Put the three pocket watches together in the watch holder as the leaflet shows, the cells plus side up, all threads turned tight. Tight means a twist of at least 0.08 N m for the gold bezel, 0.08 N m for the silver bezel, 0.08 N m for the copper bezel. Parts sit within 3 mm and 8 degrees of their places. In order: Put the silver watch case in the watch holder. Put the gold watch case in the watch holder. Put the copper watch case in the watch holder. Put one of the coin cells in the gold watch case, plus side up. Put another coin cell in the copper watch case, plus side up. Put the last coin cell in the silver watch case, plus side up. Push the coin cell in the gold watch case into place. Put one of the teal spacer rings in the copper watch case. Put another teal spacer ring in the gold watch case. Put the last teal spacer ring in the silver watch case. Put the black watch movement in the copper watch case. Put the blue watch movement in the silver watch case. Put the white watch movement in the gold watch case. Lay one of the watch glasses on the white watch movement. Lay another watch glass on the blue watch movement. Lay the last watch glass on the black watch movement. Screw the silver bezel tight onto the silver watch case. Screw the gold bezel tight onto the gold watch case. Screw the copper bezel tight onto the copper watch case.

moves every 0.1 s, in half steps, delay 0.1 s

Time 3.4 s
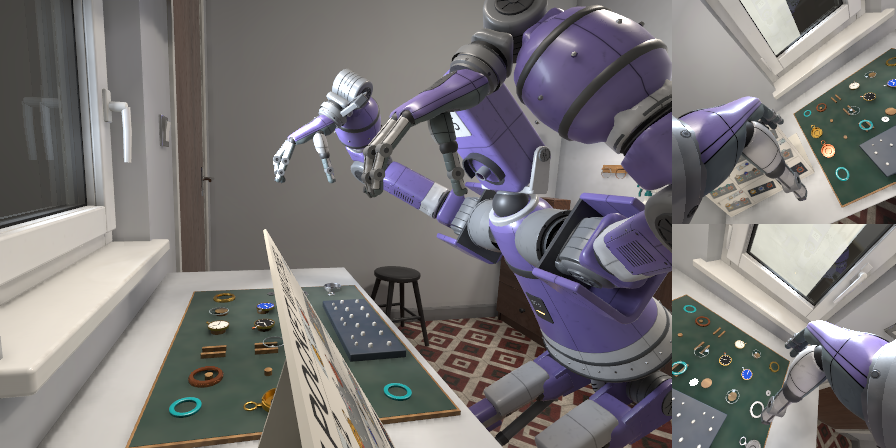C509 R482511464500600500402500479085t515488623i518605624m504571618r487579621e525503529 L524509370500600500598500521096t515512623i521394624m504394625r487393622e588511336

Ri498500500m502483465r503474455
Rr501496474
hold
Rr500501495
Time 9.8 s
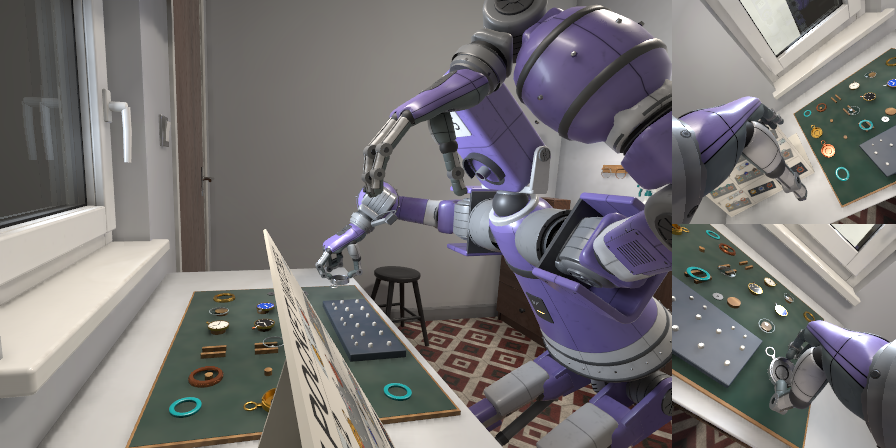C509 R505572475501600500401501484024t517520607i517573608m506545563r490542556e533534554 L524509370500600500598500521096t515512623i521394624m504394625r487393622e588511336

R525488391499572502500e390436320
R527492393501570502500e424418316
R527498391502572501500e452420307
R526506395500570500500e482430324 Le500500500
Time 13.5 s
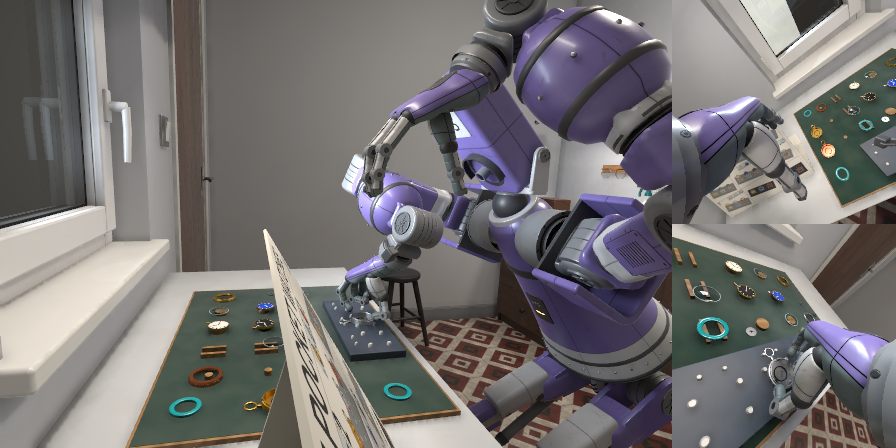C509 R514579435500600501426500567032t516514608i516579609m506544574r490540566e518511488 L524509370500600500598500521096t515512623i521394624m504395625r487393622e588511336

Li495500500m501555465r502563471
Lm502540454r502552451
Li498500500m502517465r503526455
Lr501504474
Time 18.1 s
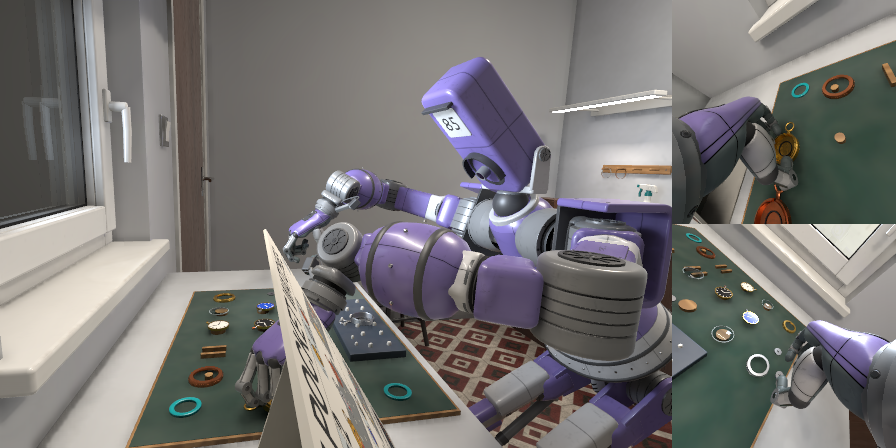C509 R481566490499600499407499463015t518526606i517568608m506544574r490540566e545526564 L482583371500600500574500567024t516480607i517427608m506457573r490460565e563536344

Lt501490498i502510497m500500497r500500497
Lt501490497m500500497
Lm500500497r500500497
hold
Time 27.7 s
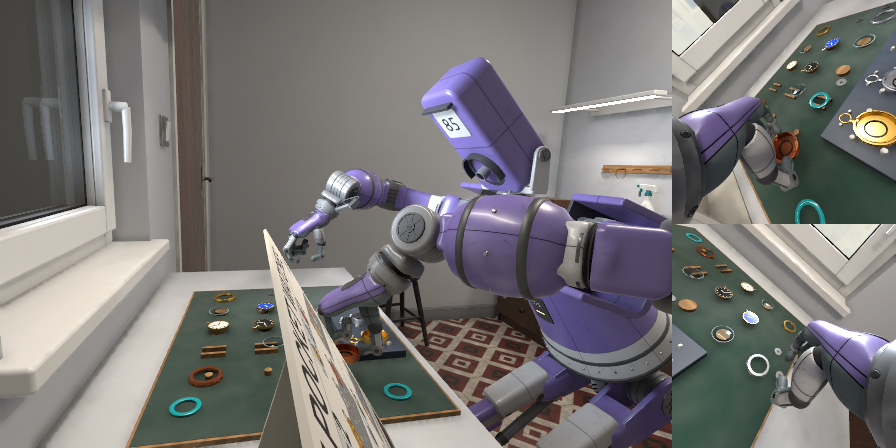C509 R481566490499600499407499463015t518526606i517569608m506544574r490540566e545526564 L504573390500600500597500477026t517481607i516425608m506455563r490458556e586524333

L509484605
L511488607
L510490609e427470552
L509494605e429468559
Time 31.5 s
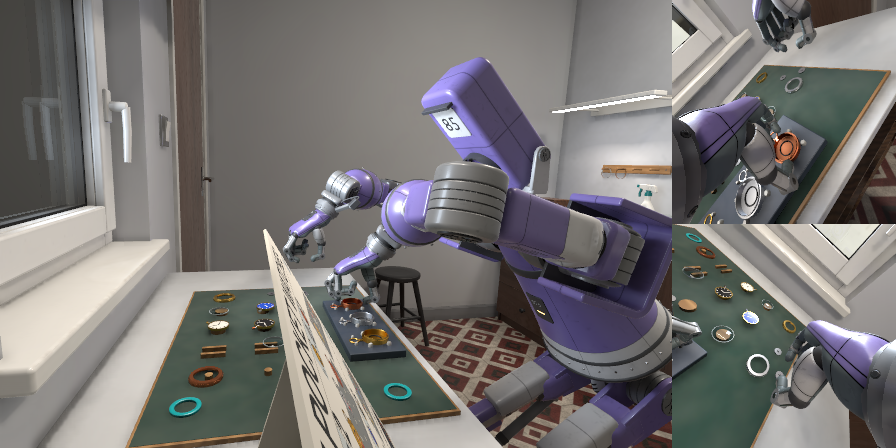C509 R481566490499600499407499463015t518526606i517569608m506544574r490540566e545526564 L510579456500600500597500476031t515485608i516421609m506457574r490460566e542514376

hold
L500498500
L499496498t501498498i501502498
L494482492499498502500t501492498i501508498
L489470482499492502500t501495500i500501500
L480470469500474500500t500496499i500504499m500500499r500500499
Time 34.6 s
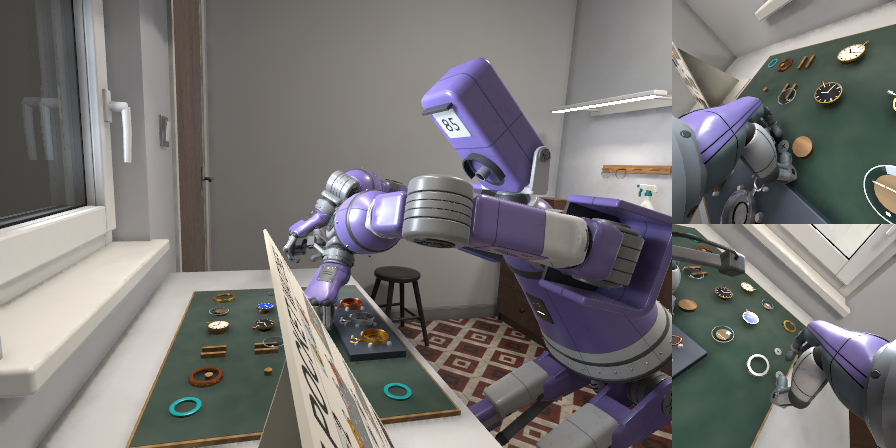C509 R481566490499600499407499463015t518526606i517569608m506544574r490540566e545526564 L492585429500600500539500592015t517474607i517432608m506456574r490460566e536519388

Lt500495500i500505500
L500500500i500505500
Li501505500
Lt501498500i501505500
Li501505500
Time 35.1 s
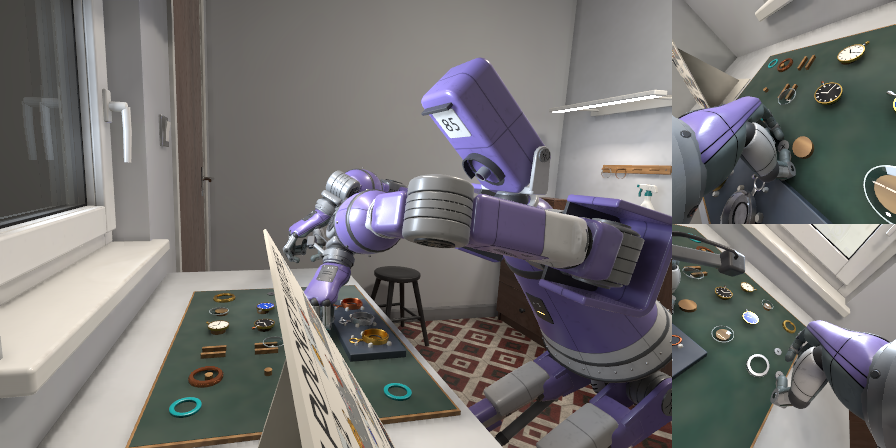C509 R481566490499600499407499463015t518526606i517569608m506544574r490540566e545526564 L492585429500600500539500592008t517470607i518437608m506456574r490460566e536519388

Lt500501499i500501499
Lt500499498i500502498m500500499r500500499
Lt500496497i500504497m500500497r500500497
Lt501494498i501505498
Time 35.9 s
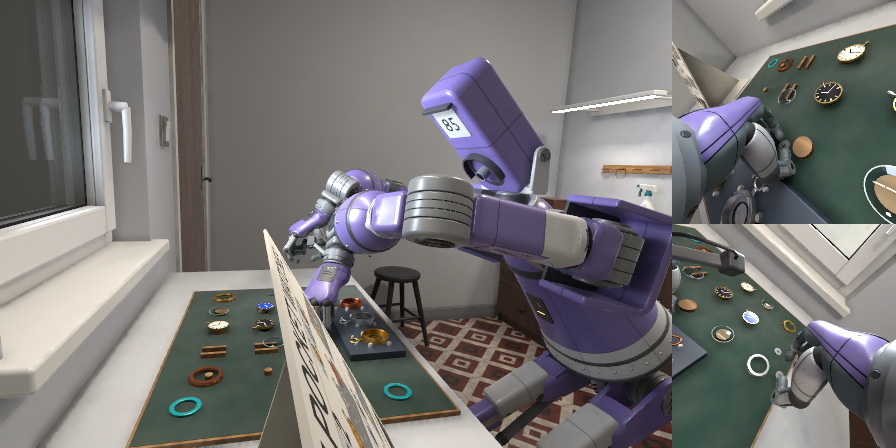C509 R481566490499600499407499463015t518526606i517569608m506544574r490540566e545526564 L492585429500600500539500592006t518469607i518439608m507456570r490460562e536519388

hold
Lm500500497r500499497
hold
Lm500500497r500499498
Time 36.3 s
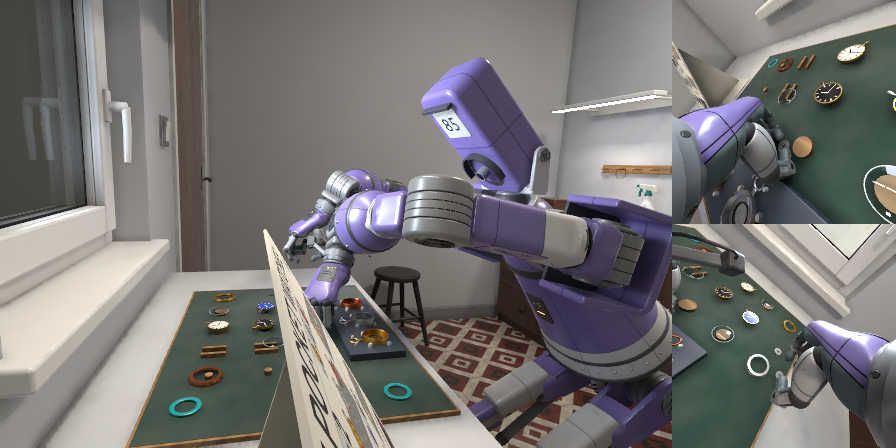C509 R481566490499600499407499463015t518526606i517569608m506544574r490540566e545526564 L492585429500600500539500592006t518469607i518439608m507456567r490459559e536519388

L500490500
L505478497
L520466489500506500500i501508496m500499499r500499499
L538462478500514500500
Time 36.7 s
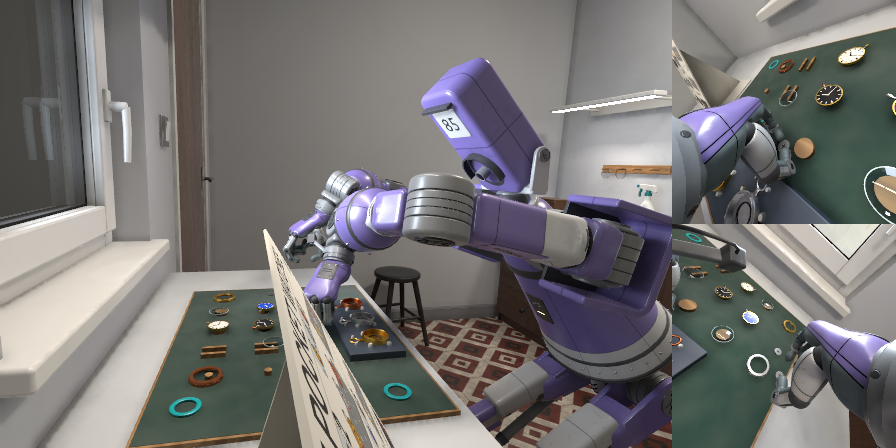C509 R481566490499600499407499463015t518526606i517569608m506544574r490540566e545526564 L493582429500600500540500592006t518469607i518439608m507456564r490458557e537517386

L555462468500524500500e532462439
L567468463500532500500
L572476460501538498500
L572486460501538498500
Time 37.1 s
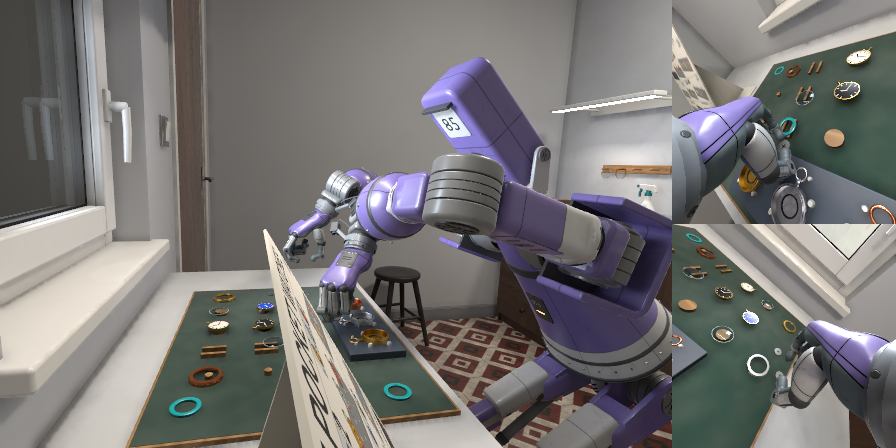C509 R481566490499600499407499463015t518526606i517569608m506544574r490540566e545526564 L503576423499600500553500585007t518469607i518439608m507455563r490458556e542511376

L564496465501534498500
L554504472500528500500
L537514481498516499500
L520520489499506498500
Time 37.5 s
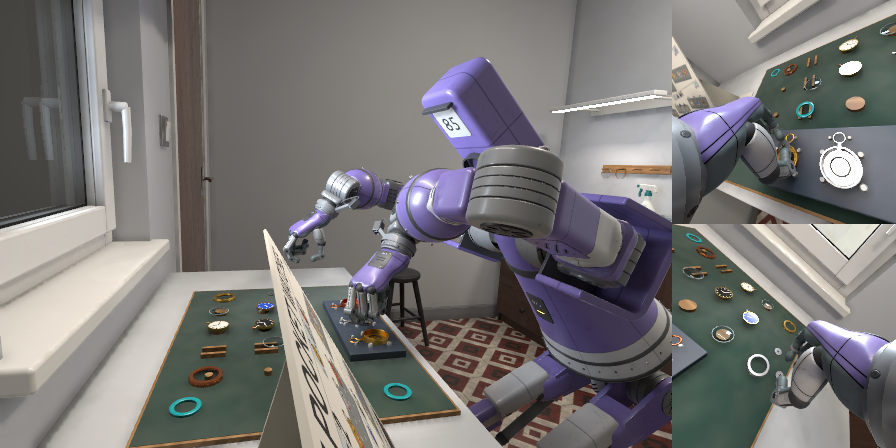C509 R481566490499600499407499463015t518526606i517568608m506544574r490540566e545526564 L516574416499600500573500569007t518469607i518439608m507455563r490458556e552510361

L507516496
hold
hold
Lt499495497i502508496r500499500
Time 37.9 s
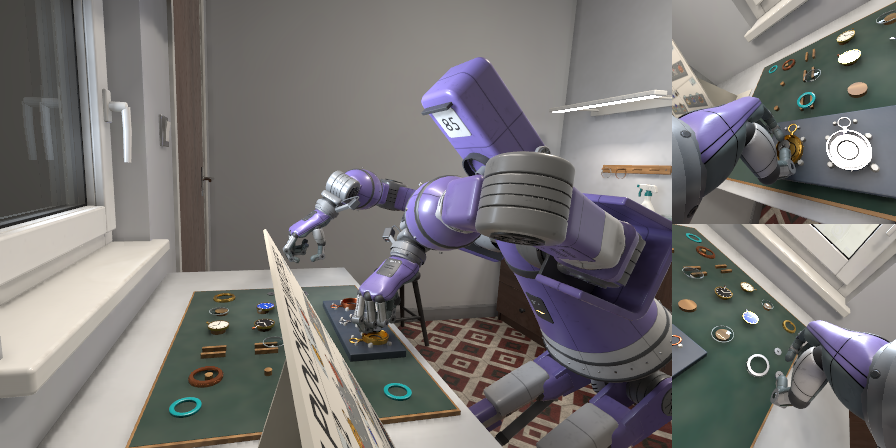C509 R481566490499600499407499463015t518526606i517569608m506544574r490540566e545526564 L519577414500600500574500567007t518469607i518439608m507455563r490458556e552512360

hold
L500502500
L500506500
L500508500e501496498
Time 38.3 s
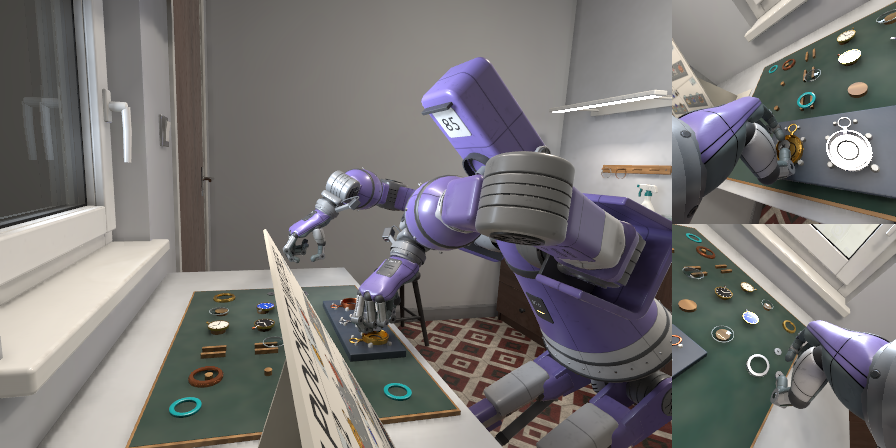C509 R481566490499600499407499463015t518526606i517569608m506544574r490540566e545526564 L519577414501600500574500567007t517469607i519439608m507455563r490457556e552512360

L500508500t499496498i500506497
Lt500499499i500502499
Lt500501500i500499500
Lt500502500
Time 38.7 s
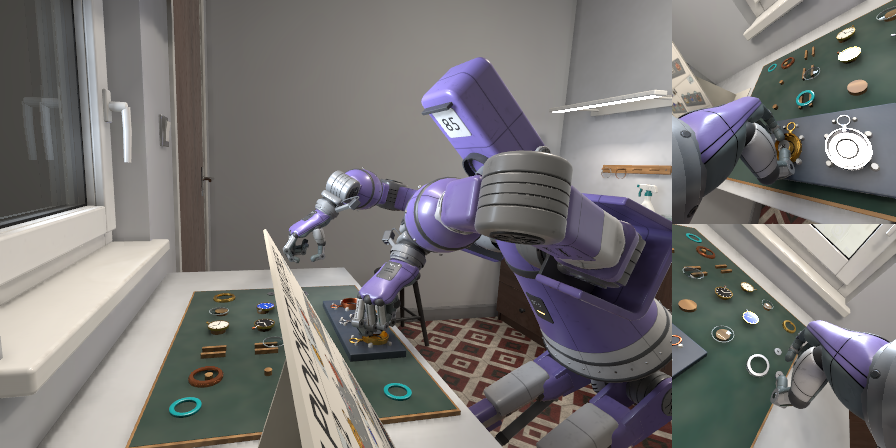C509 R481566490499600499407499463015t518526606i517569608m506544574r490540566e545526564 L519579414501600500574500567007t517469607i518439608m507455563r490457556e552512360

Lt500503501i500498500
Lt500503500i499495500m500501504r500502504
Lm500501507r500501505
Lm500502507r500501505
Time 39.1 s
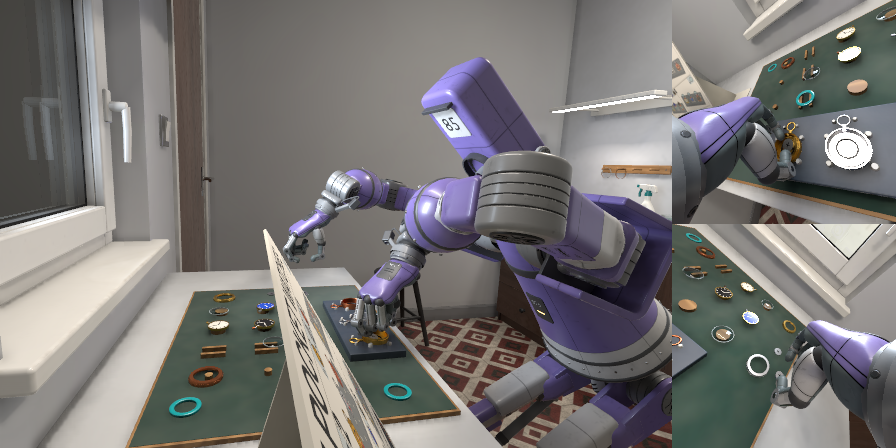C509 R481566490499600499407499463015t518526606i517569608m506544574r490540566e545526564 L519579414501600500574500567011t517472607i518436608m507456564r490457557e552512360

Lm500500506r500501505
Lm500500504r500501504
Lr500501504
Lm500500502
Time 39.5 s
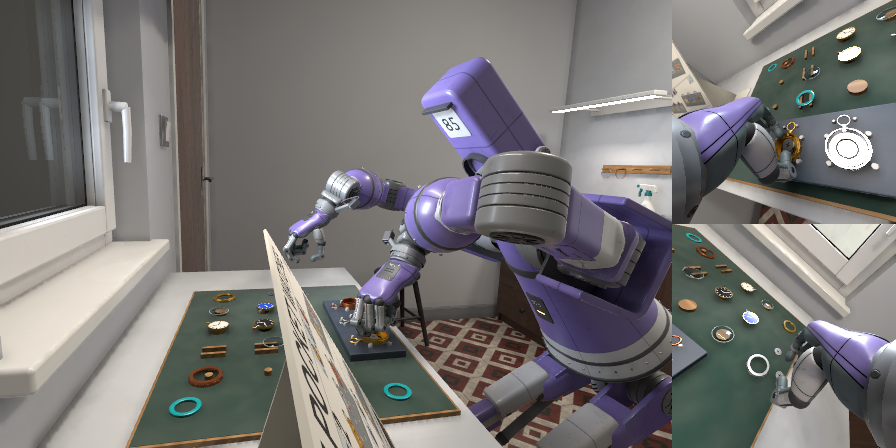C509 R481566490499600499407499463015t518526606i517569608m506544574r490540566e545526564 L519579414501600500574500567012t517473607i517433608m507457573r490459564e552512360

hold
R498502501 L499496498
R484514504501496498500 L501480488500502500500
R471528508501490498500 L506462473500506500500t500502500i500498500
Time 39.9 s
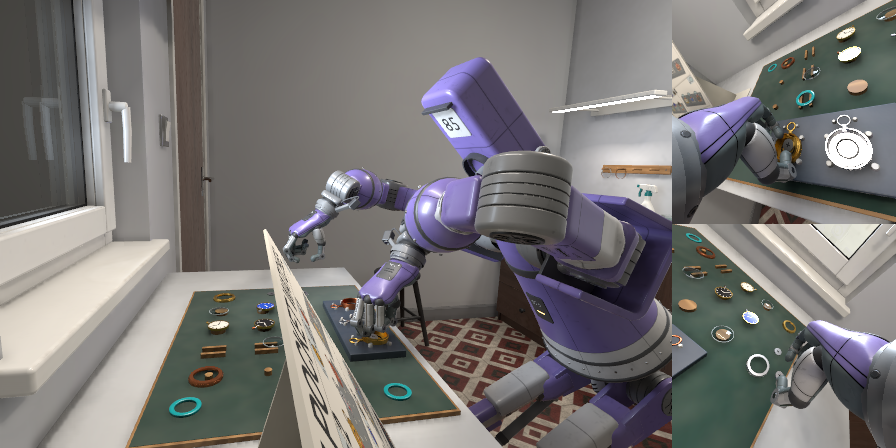C509 R481566491499600499407499463015t518526606i517568608m506544574r490540566e545526564 L519578414501600500574500567013t517473607i517433608m507457574r490460566e552512360

R461542512500482500500 L510456443500520500500t499508501i499492499
R459546513499478502500 L515462419502536501500t499510500i499490499
R468544509500480500500 L518470403502550501500t498508500e635562385
R480532505500486500500 L519476399500556500500t499504499i499496500e651582396
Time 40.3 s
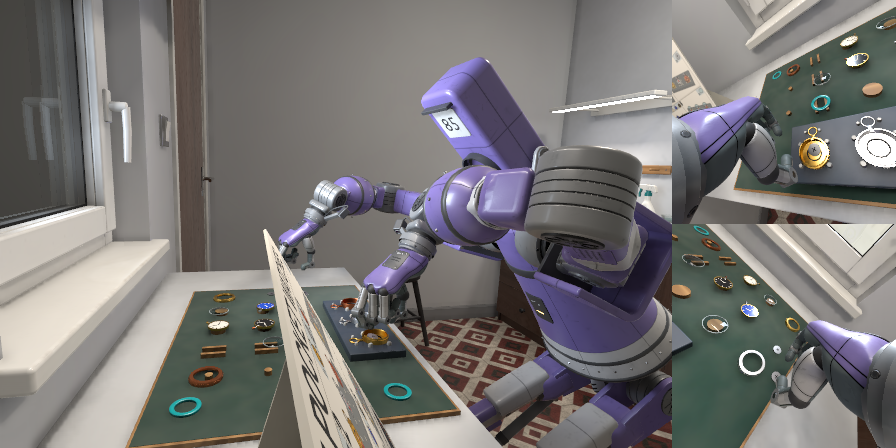C509 R474574493500600499412500453015t518526606i517569608m506544574r490540566e543529563 L521571404500600500583500556023t516480607i517426607m507457574r490460566e566511347

R491518502 L518484401498558499500e658572421
L517488407499560502500
R500500500 L512492429499548502500
L509498448500532500500
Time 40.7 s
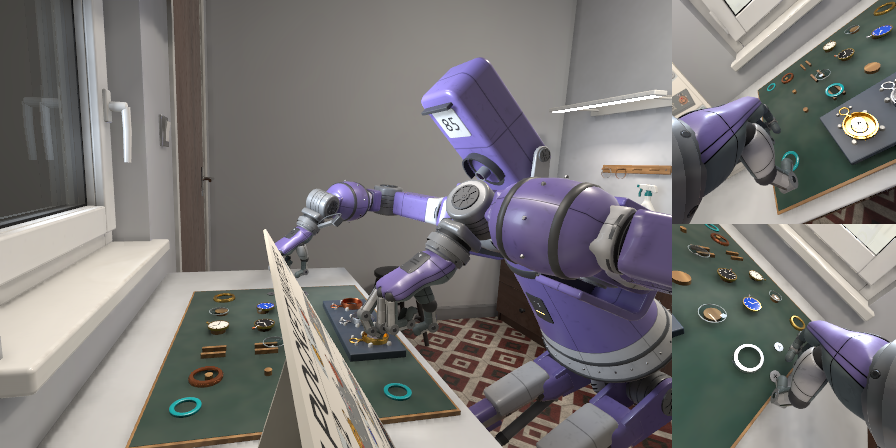C509 R471578493500600499415500447015t518526606i517569608m506544574r490540566e542530562 L524567384500600500598500518028t516483607i516423607m507457574r490460566e597526330

L503500474498516499500
hold
hold
L500500500500500500500
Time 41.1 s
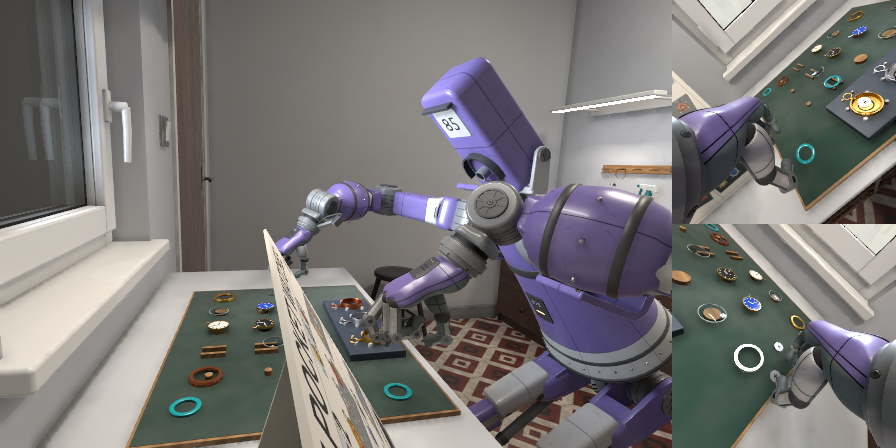C509 R471578493500600499415500447015t518526606i517569608m506544574r490540566e542530562 L526566377500600500600500503028t516483607i516423607m507457574r490460566e607530329

hold
hold
R500518500
R501534502
R501536502
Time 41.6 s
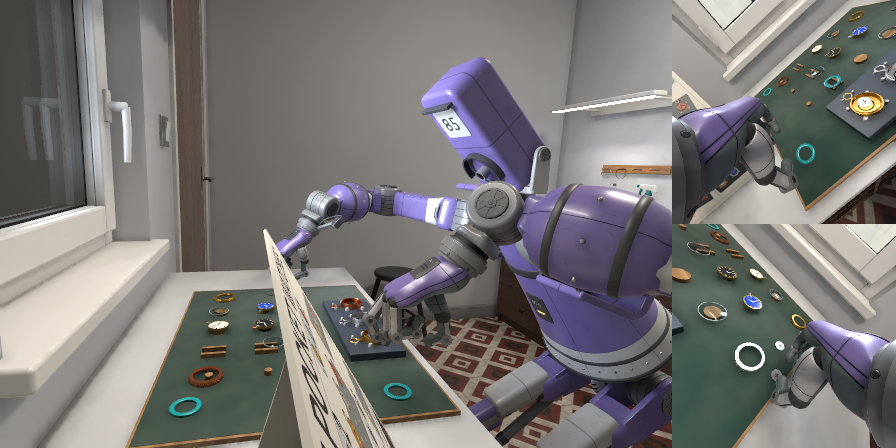C509 R471581493500600500415500447015t518526606i517569608m506544574r490540566e542531562 L526566377500600500600500503028t516483607i516423607m507457574r490460566e607530329

R502526501
R500512500
R500504500
hold
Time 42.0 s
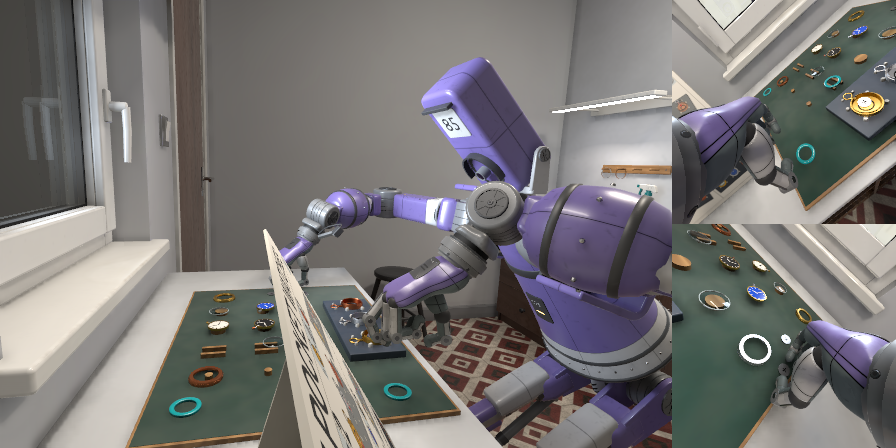C509 R472585493500600499415500447015t518526606i517568608m506544574r490540566e542533562 L526566377500600500600500503028t516483607i516423607m507457574r490460566e607530329

Rt500503500i500497500
Rt500505500i500495500
R500502500
Ri501495500
Ri501495500
Rt500501500i501495500
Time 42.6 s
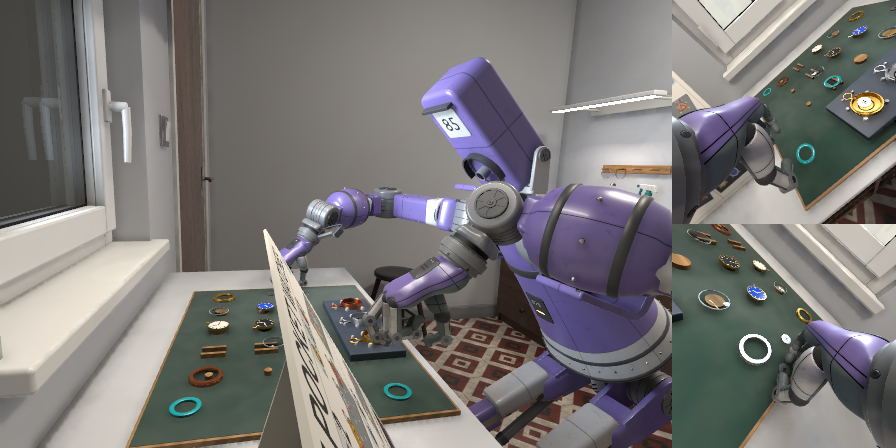C509 R472585493500600499415500447008t518530606i518564608m506543574r490540566e542533563 L526566377500600500600500503028t516483607i516423607m507457574r490460566e607530329

Rt500502500i500495500
R500500500502498501500t500500499i500498499r500500499
Rt500503498i500497497m500500498r500500498
R500500500500500500500m500500497r500500497
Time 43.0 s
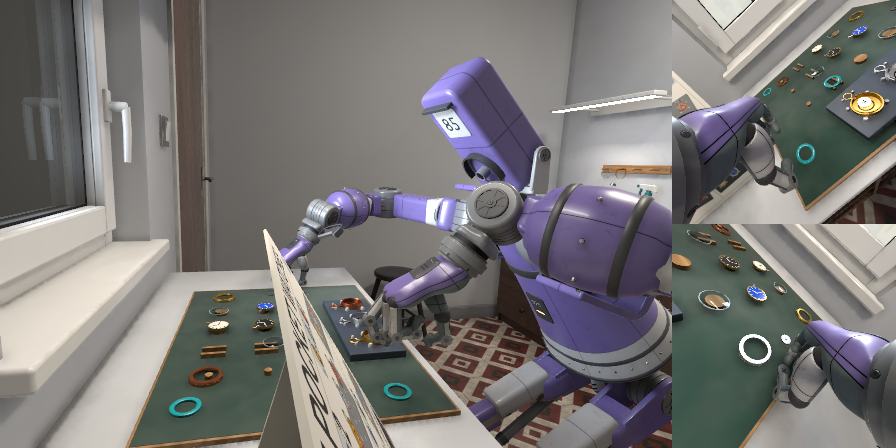C509 R472585493500600500415500447006t517530607i518560609m506543574r490540566e542533562 L526566377500600500600500503028t516483607i516423607m507457574r490460566e607530329

R500500500t501505498i501495498m500500497r500500497
Rt500505498i501493498m500500497r500500497
Ri501492497m500500497r500500497
Rt500506497m500500497r500500497
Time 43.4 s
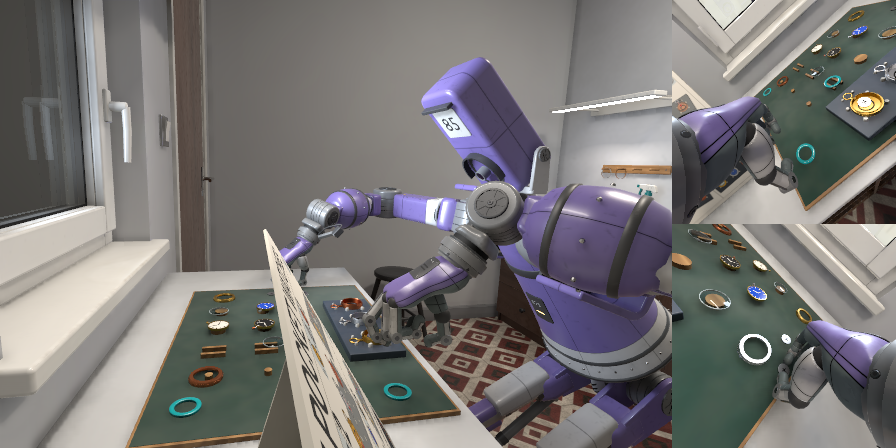C509 R472585493500600500415500447006t518531607i518561608m506543571r490540562e542533562 L526566377500600500600500503028t516483607i516423607m507457574r490460566e607530329

hold
Rm500500497r500501497
hold
R500500500m500500497r500501498
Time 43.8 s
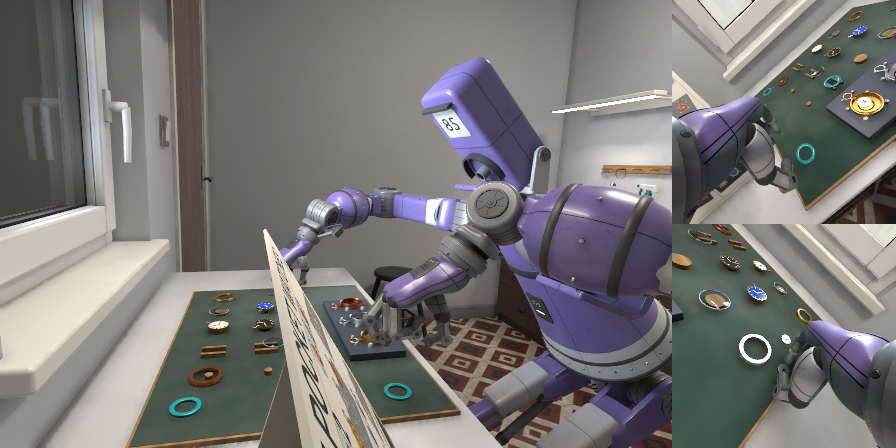C509 R472585493500600500415500447006t518531607i518561608m506544567r490541558e542533562 L526566377500600500600500503028t516483607i516423607m507457574r490460566e607530329

R500490500
R506478495m500501498r500501498
R523460478500496500500
R544452456500490500500e499478498
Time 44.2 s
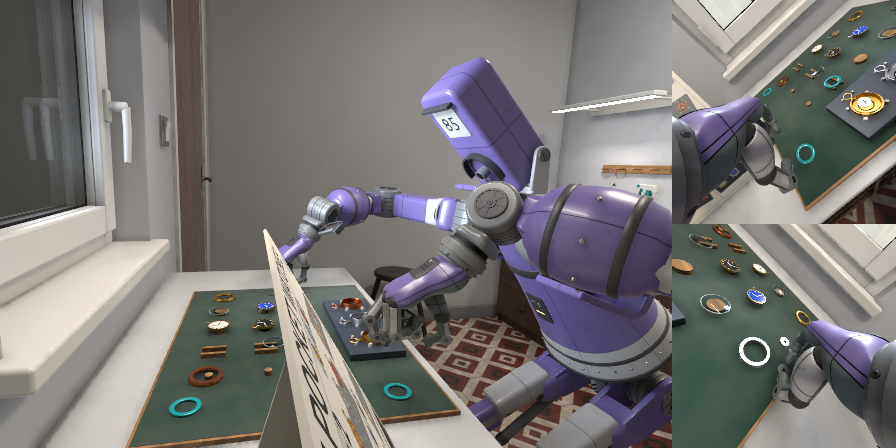C509 R472582493500600500415500447006t518531607i518561608m506544564r490542556e542532563 L526566377500600500600500503028t516483607i516423607m507457574r490460566e607530329

R562456437500480500500
R571464427500474500500
R579474421500470500500
R579482421500470500500
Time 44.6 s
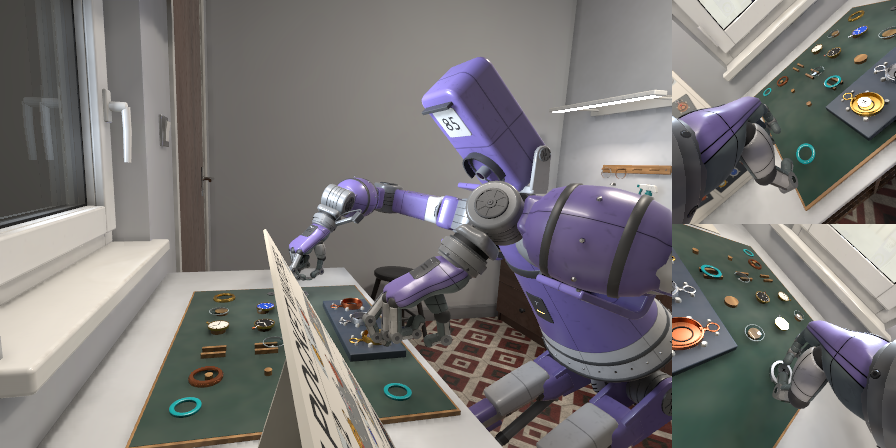C509 R487573478499600500426500433006t518531607i518561608m506545564r490542556e540528561 L526566377500600500600500503028t516483607i516423607m507457574r490460566e607529329

R580490419500470500500e473484478
R579496421501472498500e471482471
R573506427499474498500e470488468
R563518439499478498500e470494468
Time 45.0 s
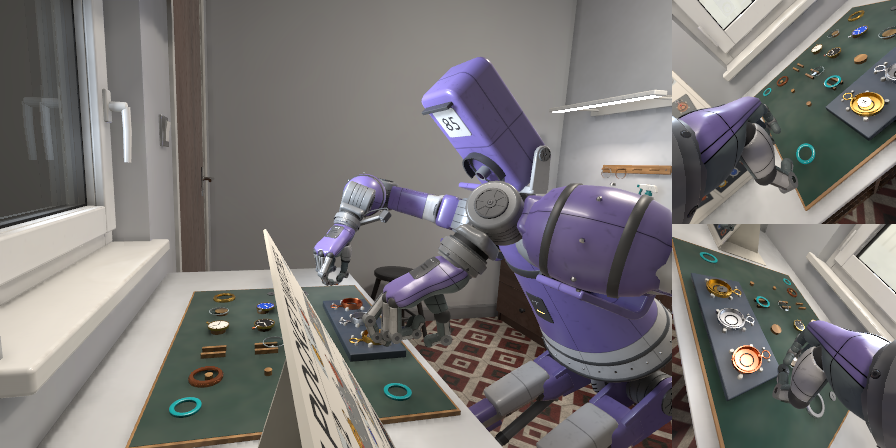C509 R502572463499600501439500421006t518531607i518561608m506545564r490542556e536525557 L526566377500600500600500503028t516483607i516423607m507457574r490460566e607529329

R541526458500486500500e478506477
R518526480e487508488
R506518493
R502508499
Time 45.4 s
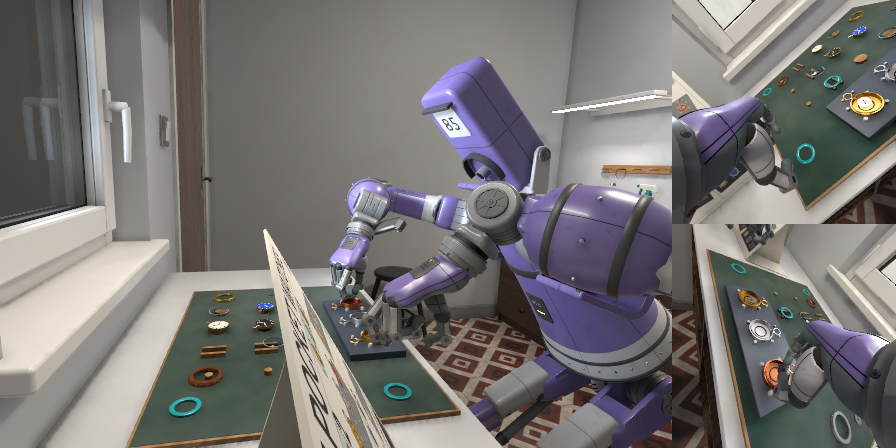C509 R509577456499600500445500416006t518531607i518561608m506545564r490542556e531526551 L526566377500600500600500503028t516483607i516423607m507457574r490460566e607529329

hold
hold
R500502500
R502506501
R502508501
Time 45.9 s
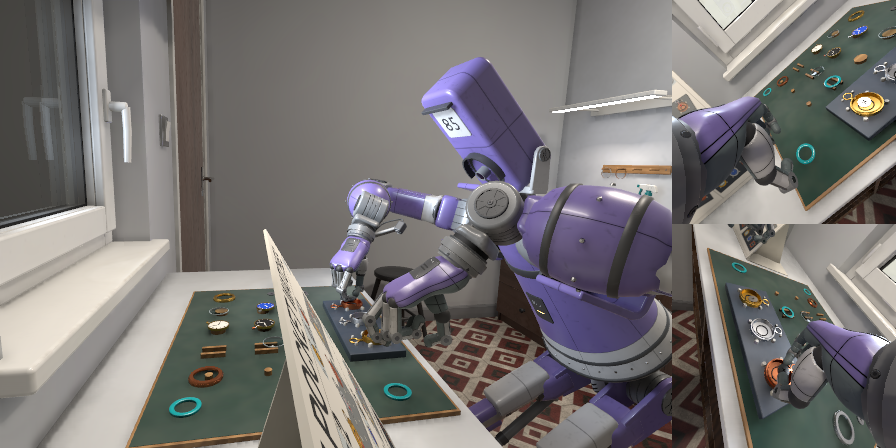C509 R510577456500600500445500416006t518531607i518561608m506545564r490542556e531526551 L526566377500600500600500503028t516483607i516423607m507457574r490460566e607530329

R500506500t500505497i501494497m500500499r500501500
Rt500502499i500498499m500500499r500501500
Rt500499500i500501500m500500501r500499500
Rt500498500m500500501r500499500
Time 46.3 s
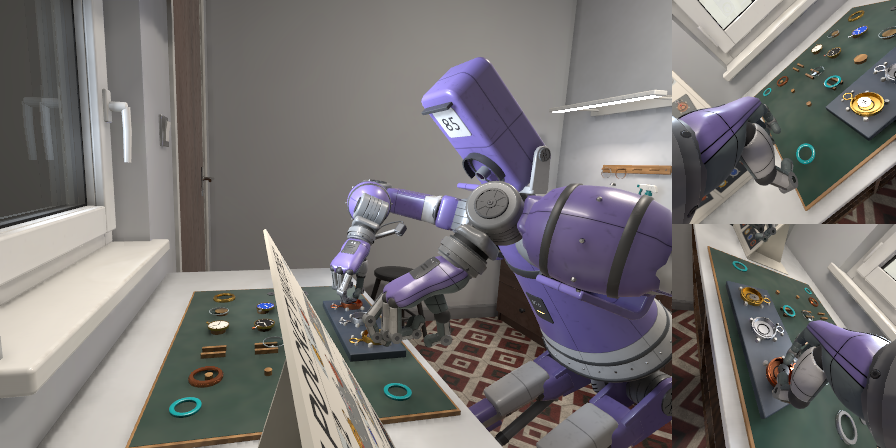C509 R510579456500600500445500416006t518531607i518561608m506545563r490543556e531527551 L526566377500600500600500503028t516483607i516423607m507457574r490460566e607530329

Rt500497501i500502500
Rt500497500i500505500m500499504r500499504
Rm500500506r500499505
Rm500500506r500500507
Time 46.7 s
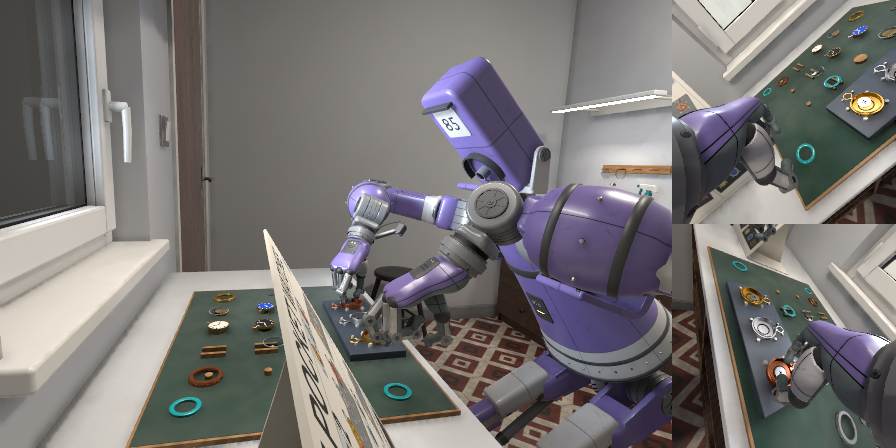C509 R510578456500600500445500416011t518528607i518565608m506544566r490541558e531527551 L526566377500600500600500503028t516483607i516423607m507457574r490460566e607530329

Rm500500506r500499506
Rr500499505
Rm500500503
hold
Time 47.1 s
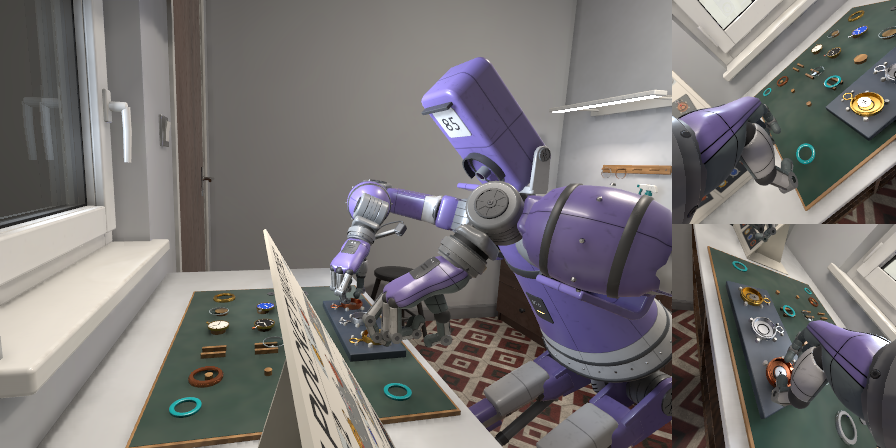C509 R510578456500600500445500416012t518527607i518566608m506544573r490540565e531527551 L526566377500600500600500503028t516483607i516423607m507457574r490460566e607530329

Rm500500501
R498498501
R485478508
R468458518498504499500t499498499i499502499
R438460534498512499500
R411474549500518500500
